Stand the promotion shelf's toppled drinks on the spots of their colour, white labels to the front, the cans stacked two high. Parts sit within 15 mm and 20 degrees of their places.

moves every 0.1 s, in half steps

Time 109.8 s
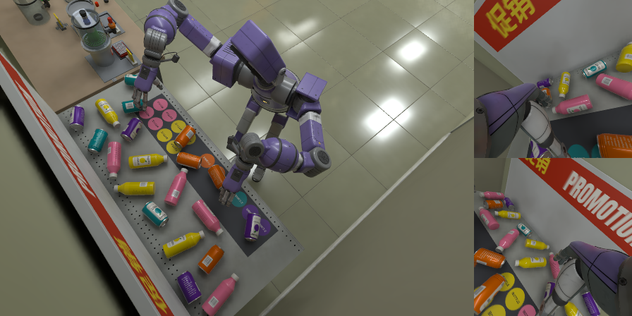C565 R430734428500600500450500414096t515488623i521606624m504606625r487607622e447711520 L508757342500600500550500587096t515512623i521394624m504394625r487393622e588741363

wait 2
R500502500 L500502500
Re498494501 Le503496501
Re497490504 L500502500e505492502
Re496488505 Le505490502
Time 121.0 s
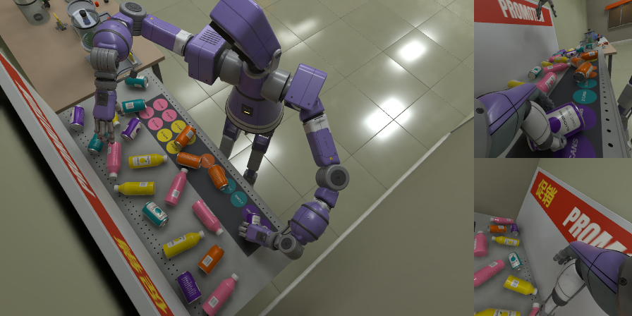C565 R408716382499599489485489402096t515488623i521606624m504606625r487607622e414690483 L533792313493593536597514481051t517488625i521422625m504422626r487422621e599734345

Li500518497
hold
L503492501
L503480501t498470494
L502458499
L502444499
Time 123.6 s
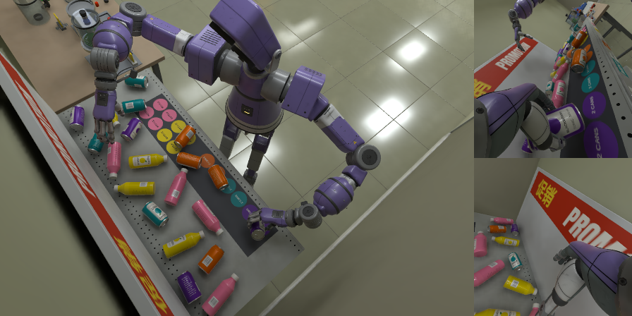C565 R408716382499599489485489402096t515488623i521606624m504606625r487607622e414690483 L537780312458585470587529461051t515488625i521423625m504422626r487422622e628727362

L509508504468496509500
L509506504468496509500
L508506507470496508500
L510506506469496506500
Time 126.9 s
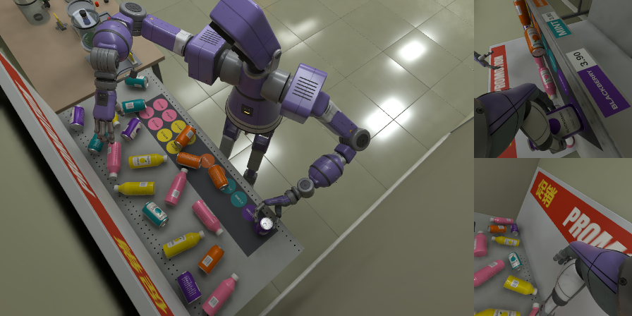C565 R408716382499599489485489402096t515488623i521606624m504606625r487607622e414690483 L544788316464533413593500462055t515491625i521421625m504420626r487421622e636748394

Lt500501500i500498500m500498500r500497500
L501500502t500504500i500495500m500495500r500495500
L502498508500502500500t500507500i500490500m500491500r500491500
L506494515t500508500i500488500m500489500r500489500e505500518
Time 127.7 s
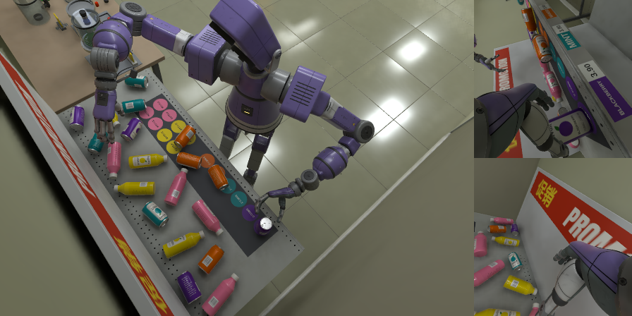C565 R408716382499599489485489402096t515488623i521606624m504606625r487607622e414690483 L548781323464534413592500461078t515500625i521408626m504407626r487407622e640744401

L497436495t500499500
L489438476
L488446470
L487454473
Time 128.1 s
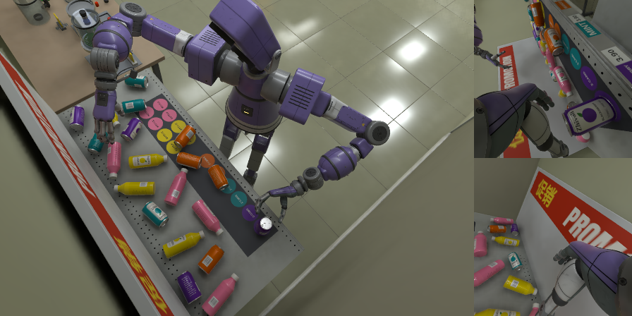C565 R408716382499599489485489402096t515488623i521606624m504606625r487607622e414690483 L546768319463534413592500461077t515499624i521408626m504407626r487407622e644728390

L489462476
L492472482
L497484490
hold
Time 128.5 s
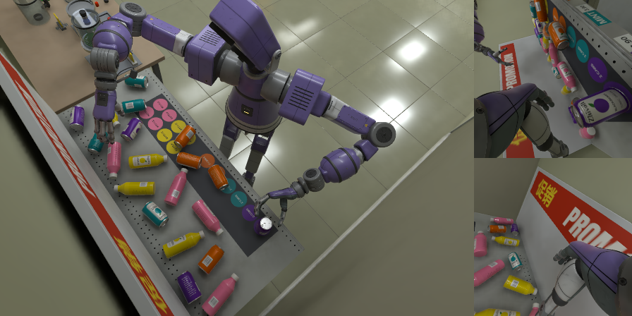C565 R408716382499599489485489402096t515488623i521606624m504606625r487607622e414690483 L544763315464534413592500461077t515499624i521408626m504407626r487407622e644720383

hold
hold
B499498497
B498494488
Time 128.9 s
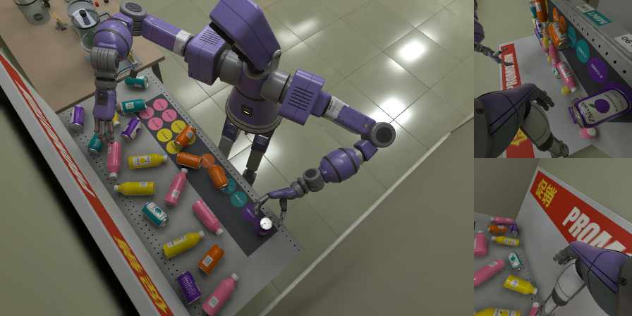C565 R408716383499599489484489402096t515488623i521606624m504606625r487607622e414690483 L543763316463534413592501461077t515499624i521408626m504407626r487407622e643720383

B497487475
B495480462
B492475451
B491471445
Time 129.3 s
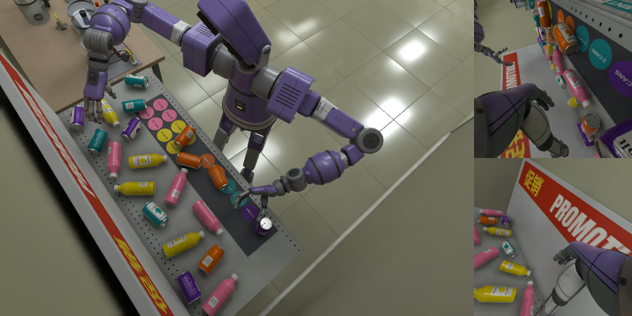C565 R395716405498599489472489405096t515488623i521606624m504606625r487607622e414690501 L521763321452534419586500450077t515499624i521408626m504407626r487407622e631720377

B490468439
B489467435
B489467435
B490470441
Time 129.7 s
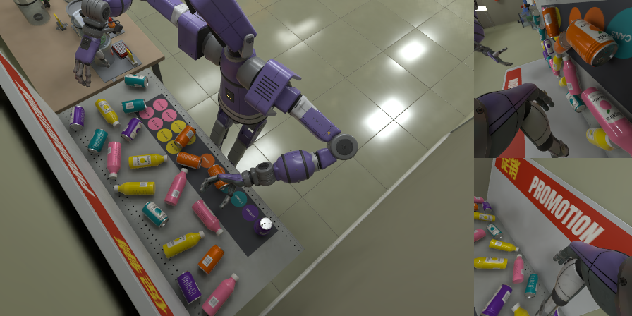C565 R380716443496599490454489412096t515488623i521606624m504606625r487607622e418690533 L488763337438533429575500434077t515499624i521408626m504407626r487407622e607720369

B492473447
B493477454
B495483467
B497489479
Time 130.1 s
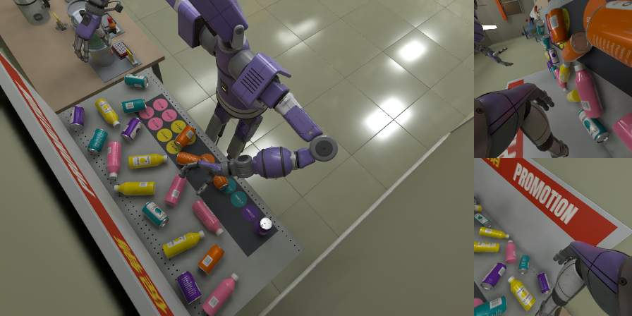C565 R376716469495599490443489418096t515488623i521606624m504606625r487607622e425691555 L469763350429533438566500425077t515499624i521408626m504407626r487407622e589719367

hold
hold
hold
hold
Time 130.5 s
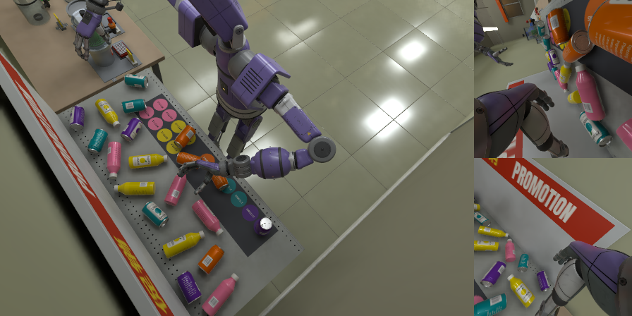C565 R376716469495599491443489419096t515488623i521606624m504606625r487607622e426690557 L469763350429534438566500425077t515499624i521408626m504407626r487407622e587720367

hold
hold
hold
hold
